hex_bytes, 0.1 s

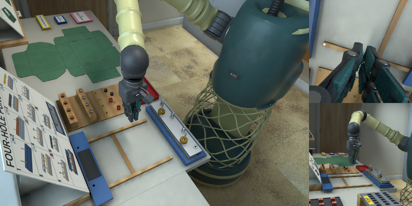R -17 631 571, 0 100 0, -84 0 -54, 6. Base. Camera 756, 8 70 71, 99 -11 0

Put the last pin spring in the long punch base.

8D67427E27F97FA7F2FFF800800800
